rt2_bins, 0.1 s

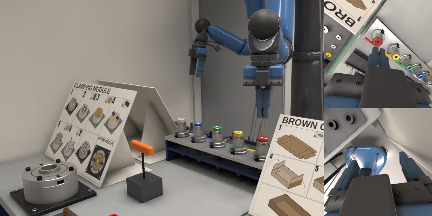R 347 -176 234, 18 3 -98, 20 -98 1, 94. L 275 619 214, 0 0 -100, 92 -39 0, 5. Base. Camera 557 1497 427, -2 -98 -21, -100 3 -5

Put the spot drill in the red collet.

0 128 128 128 128 128 128 0 128 128 124 128 128 128 255 128 128 128
